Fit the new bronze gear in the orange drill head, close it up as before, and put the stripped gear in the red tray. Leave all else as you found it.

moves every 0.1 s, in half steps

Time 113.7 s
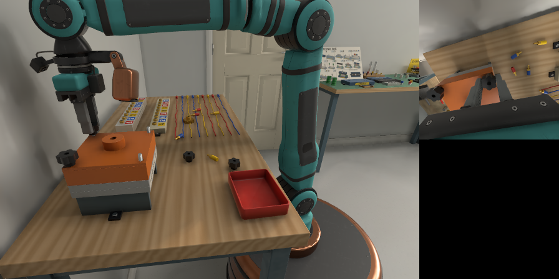C526 R431553368500600500492500600029

hold
R502496501500546500511
R502496501500592500500
R503496502500634500500
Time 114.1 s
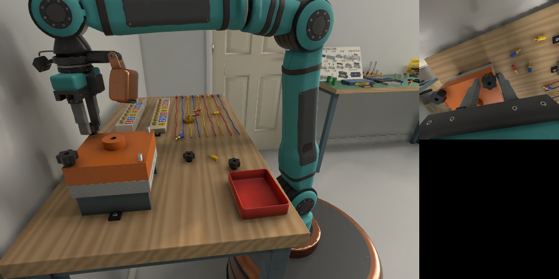C526 R431553368500600500501500600040

R503498502500650500500
R503498502500656500500
R503498502500658500500
R502496501500660500500
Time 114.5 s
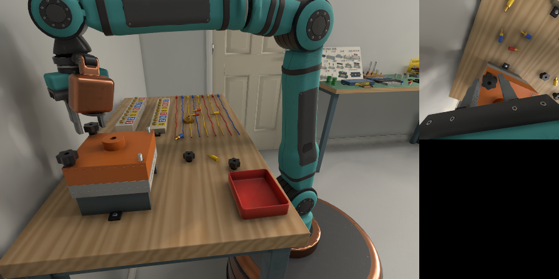C526 R431553368500600500577500564040

R503496502500652500500
R503496502499614502500
hold
hold
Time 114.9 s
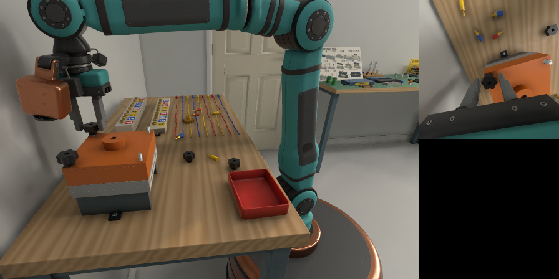C526 R431553368500600500600500502040

hold
R502498501500502500500
hold
hold
